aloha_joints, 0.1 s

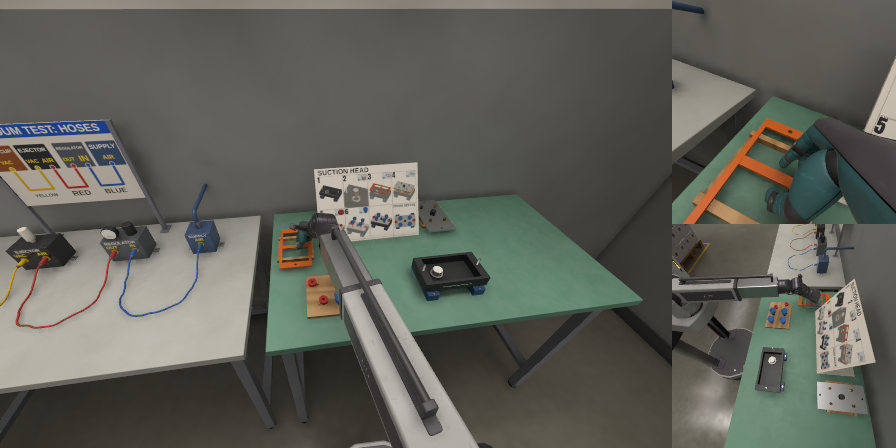R joints -12 86 186 17 -46 10, 807 237 894, -1 40 -92, 100 4 0, 13, tips 15 25 122, 15 70 123, 6 36 87, -8 31 78, -18 32 70. Torso joints 622. Base. Camera 39 164 1612, 77 -7 -63, -9 -100 0
[-0.209, 1.496, 0.186, 0.299, -0.795, 0.181, 0.14, 0.015, 0.025, 0.122, 0.015, 0.070, 0.123, 0.006, 0.036, 0.087, -0.008, 0.031, 0.078, -0.018, 0.032, 0.070, 0.622, 0.000, 0.000, 0.000]

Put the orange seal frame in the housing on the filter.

[-0.214, 1.493, 0.189, 0.287, -0.791, 0.193, 0.14, 0.015, 0.025, 0.122, 0.015, 0.069, 0.123, 0.006, 0.036, 0.088, -0.008, 0.031, 0.078, -0.018, 0.032, 0.071, 0.622, 0.000, 0.000, 0.000]
